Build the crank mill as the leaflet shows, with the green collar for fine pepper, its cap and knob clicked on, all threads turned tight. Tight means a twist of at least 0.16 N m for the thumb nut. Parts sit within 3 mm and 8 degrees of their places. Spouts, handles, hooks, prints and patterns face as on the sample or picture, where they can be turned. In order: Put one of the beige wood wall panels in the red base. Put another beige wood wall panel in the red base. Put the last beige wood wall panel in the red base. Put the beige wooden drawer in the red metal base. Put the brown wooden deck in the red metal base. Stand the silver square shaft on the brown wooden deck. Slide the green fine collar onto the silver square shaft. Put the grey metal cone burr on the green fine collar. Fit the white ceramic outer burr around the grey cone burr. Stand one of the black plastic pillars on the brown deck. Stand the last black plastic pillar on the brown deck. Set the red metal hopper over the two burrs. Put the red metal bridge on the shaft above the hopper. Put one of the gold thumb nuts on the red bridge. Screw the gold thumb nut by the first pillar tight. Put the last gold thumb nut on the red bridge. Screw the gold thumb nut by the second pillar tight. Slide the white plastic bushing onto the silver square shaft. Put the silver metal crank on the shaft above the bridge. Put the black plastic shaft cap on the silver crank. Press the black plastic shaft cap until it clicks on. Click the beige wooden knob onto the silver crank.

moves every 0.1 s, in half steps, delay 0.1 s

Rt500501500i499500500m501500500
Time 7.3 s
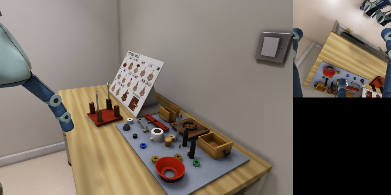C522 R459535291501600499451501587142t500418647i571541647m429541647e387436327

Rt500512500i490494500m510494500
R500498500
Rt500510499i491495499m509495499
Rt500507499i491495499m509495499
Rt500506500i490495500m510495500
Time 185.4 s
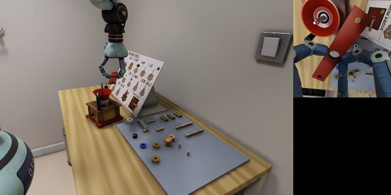C522 R467551433500600500599500510018t500466634i506506632m493506632e426439374

R451528510501514502500
R474532505501508502500
R490524503
R498512501
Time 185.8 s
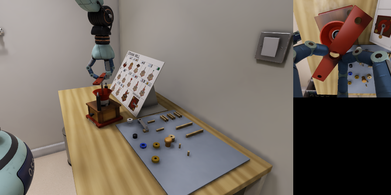C522 R455555435500600501600500499018t500466634i506506632m493506632e422438375

R500504500
hold
hold
R500502500
R500508500498500501500
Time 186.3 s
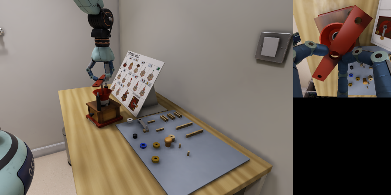C522 R455557435499600501600501499018t500466634i506506632m493506632e422439376

R502510499499500502500
R502510499
R502510499499500502500
R500512500
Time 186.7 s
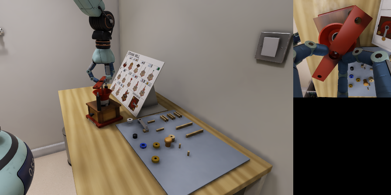C522 R455559435498600500600502499018t500466634i506506632m493506632e423440377

R501512502499500502500
R500512500
R502510499
R502510499499500502500
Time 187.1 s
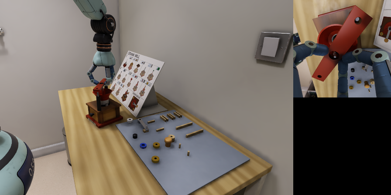C522 R455562435497600499600503499018t500466634i506506632m493506632e425442379

R500510500
R500510500
R500510500
R500510500
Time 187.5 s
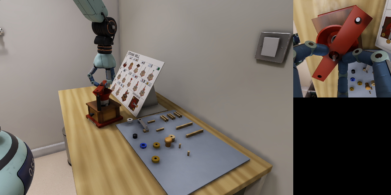C522 R455564435496600499600504499018t500466634i506506632m493506632e426443380

R501508502
R501508502
R500508500
R499506498
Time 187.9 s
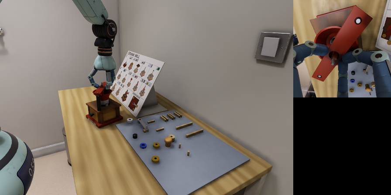C522 R455566436496600499600504499018t500466634i506506632m493506632e426444381

hold
R500500500
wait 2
R500500500499500496500
R500500500500502492500
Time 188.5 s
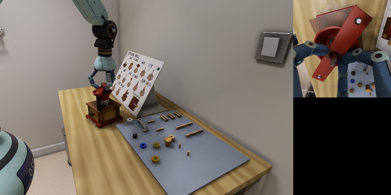C522 R455567436496600499600504499018t500466634i506506632m493506632e426444381

R500502500500502494500
R500504500
R500506500
R500506500
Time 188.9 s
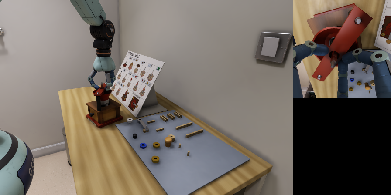C522 R455567436500600499600500498018t500466634i506506632m493506632e426444381

R500506500
R500504500
R500500500
hold
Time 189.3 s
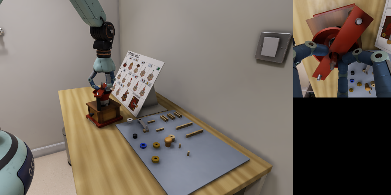C522 R455568436499600499600500498018t500466634i506506632m494506632e426444382

hold
hold
hold
hold
R498494501494500493500
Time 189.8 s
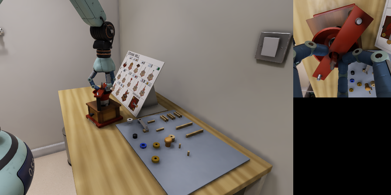C522 R455568436499600499600501498018t500466634i506506632m494506632e426444382

R496488501491498490500
R498490501494498493500
R500496500497500497500
hold
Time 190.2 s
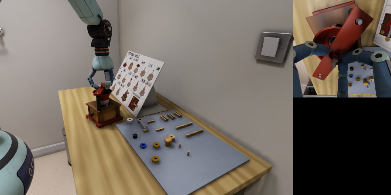C522 R455566435504600494600496499018t500466634i506506632m494506632e424444382

hold
R500500500501500502500
R500502500502500508500
R501504502504500513500
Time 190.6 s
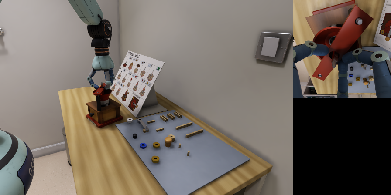C522 R455566436504600494600496499018t500466634i506506632m494506632e424444383

R502504501501500512500
R500504500
R498506501
R500506500
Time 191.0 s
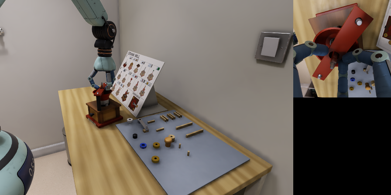C522 R455567436497600495600503499018t500466634i506506632m494506632e426445383

R500506500
R500504500
hold
R500502500
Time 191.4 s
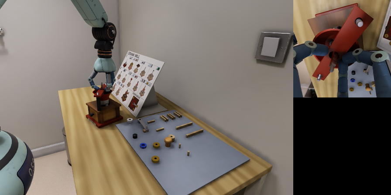C522 R455569436497600495600503499018t500466634i506506632m494506632e427446384

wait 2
Rt500505498i496496497m504496497
Rt500502499i499499499m501499499
Rt500499501i501501500m499501500
Rt500497504i503502500m497502500
Rt500495507i505502500m495502500
